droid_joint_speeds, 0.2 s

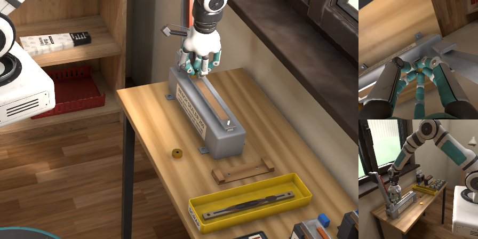R joints 8 40 98 12 41 -11, 621 -47 115, 4 13 -99, 99 -10 2, 15, tips 0 -15 143, 15 -11 145, 16 8 144, -3 14 143, -15 2 143. Torso joints 679. Base. Camera -294 -1063 1051, 50 59 -63, 80 -60 7

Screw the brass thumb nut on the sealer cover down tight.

[0.01, 0.00, 0.01, 0.04, -0.01, 1.05, 0.99, 0.000, 0.000, 0.000, 0.000, 0.000, 0.000, 0.000, 0.000, 0.000, 0.000, 0.000, 0.000, 0.000, 0.000, 0.000, 0.000, 0.000, 0.000, 0.00]
